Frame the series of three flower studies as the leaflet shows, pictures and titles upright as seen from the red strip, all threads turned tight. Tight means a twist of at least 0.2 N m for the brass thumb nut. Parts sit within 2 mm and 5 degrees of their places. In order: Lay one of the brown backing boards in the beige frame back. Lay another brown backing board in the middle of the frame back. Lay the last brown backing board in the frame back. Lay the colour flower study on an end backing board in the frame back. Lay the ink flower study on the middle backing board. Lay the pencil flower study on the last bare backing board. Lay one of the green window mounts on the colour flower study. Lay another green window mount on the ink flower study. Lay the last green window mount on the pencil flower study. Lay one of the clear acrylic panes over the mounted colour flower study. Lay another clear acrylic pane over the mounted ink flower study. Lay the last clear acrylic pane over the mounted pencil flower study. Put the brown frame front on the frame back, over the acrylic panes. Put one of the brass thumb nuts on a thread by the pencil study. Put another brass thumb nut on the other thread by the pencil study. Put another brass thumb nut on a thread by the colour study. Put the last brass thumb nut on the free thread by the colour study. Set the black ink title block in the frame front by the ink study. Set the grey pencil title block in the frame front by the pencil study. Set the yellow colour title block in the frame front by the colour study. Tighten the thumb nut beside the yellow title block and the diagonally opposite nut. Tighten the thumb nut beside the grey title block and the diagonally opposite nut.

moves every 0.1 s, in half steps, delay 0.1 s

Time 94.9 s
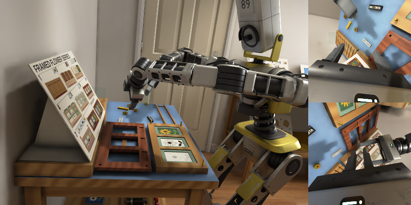C516 R496561496464558427523429433020e546526602 L479568483477571567523570433084e556525413

R460492581520504504500 L537534449480504496500e517476466
R439506586527506506500 L545526448474506496500
R427514583530506508500 L548518454471508494500
R423520582529506506500 L549512456469508495500
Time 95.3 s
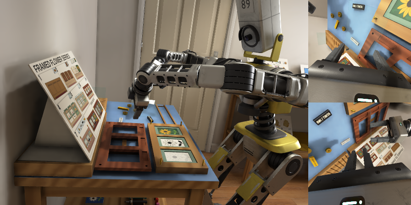C516 R487559514459567438523441422020e553529606 L488575472481581556521559422084e560519404

R423520582529506506500 L549512456469508495500
R422518581530506508500 L548512454469508495500
R422518581530506508500 L547510454469506493500
R423518582530506508500e481482487 L547510456469506493500e515456502
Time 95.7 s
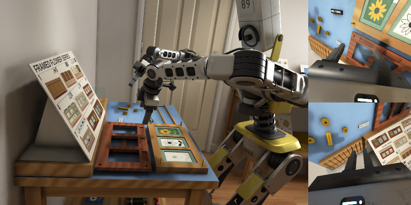C516 R473563529455575452522458412020e550528605 L497577464486591540519542411084e563513401

R423518582528506508500 L549510456469508495500
R423514582528506508500 L548510454469508495500
R423518582530506508500 L547512454469508495500
R422518581530506508500 L543522457471506494500
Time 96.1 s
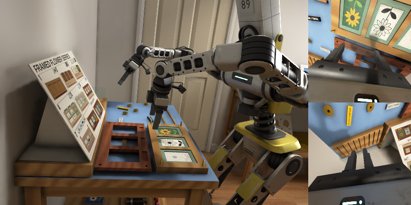C516 R454567549448581473520481404020e544524600 L508580453491598515514517402084e567503401

R425520576528506508500 L540532460474506496500
R437526553521506506500e468484470 L526542475482504497500
R451532530512504505500e470488472 L512542490491502499500
R472520511e483500484 L505528496
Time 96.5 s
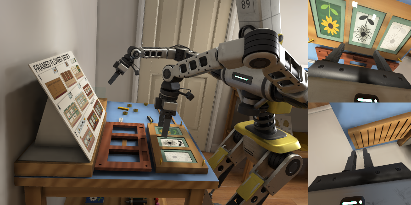C516 R441571562445582488517497402020e539522595 L515586446494600500511501401084e567502402

R490510503e494504495 L502510499
R500500500
hold
hold
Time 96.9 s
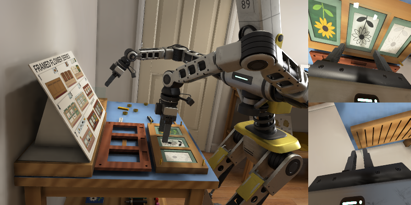C516 R438574564443582490517500401020e536522593 L516590446494600499511500401084e566503402

hold
R489516497 L495508497495500497500
R477534494 L491518497488500495500
R473540494 L493520498
R478532496 L498514501
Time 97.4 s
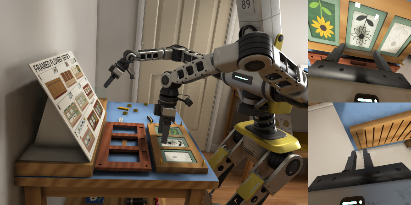C516 R435577563443582490517500401020e534522591 L515591446496600495511496401084e565504405

R489518497 L501508502
R496508499
L501502502506500500500
L501504502511500501500
